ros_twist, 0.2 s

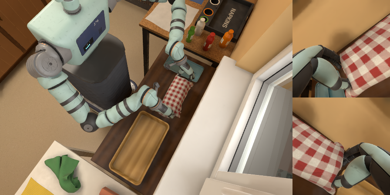R 557 -73 90, 1 15 -99, 100 -7 0, 35, tips 12 15 104, 18 64 105, 3 63 105. L 550 143 88, 2 -14 -99, -99 -13 0, 35, tips 12 -16 104, 18 -63 106, 4 -63 106. Base. Camera 603 -333 984, -18 29 -94, 85 52 -1

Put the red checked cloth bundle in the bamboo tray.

right_twist: {linear: {x: -0.007, y: -0.101, z: 0.049}, angular: {x: 0.00, y: 0.00, z: 0.00}}
right_gripper: {position: 0.034}
right_thumb: {thumb_x: 0.000, thumb_y: 0.000, thumb_z: 0.000}
right_index: {index_x: 0.000, index_y: -0.005, index_z: 0.001}
right_middle: {middle_x: 0.000, middle_y: 0.000, middle_z: 0.000}
left_twist: {linear: {x: -0.007, y: -0.100, z: 0.047}, angular: {x: 0.00, y: 0.00, z: 0.00}}
left_gripper: {position: 0.034}
left_thumb: {thumb_x: 0.000, thumb_y: 0.000, thumb_z: 0.000}
left_index: {index_x: 0.000, index_y: 0.004, index_z: -0.006}
left_middle: {middle_x: 0.000, middle_y: 0.000, middle_z: 0.000}
cmd_vel: {linear: {x: 0.000, y: 0.000}, angular: {z: 0.00}}
